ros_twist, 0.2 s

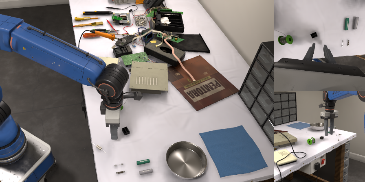R 403 -714 47, 1 -1 -100, -86 -52 0, 38. Camera -97 -1070 928, 60 33 -73, 51 -86 4

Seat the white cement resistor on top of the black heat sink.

twist: {linear: {x: -0.070, y: 0.030, z: -0.002}, angular: {x: 0.00, y: 0.00, z: -0.70}}
gripper: {position: 0.038}
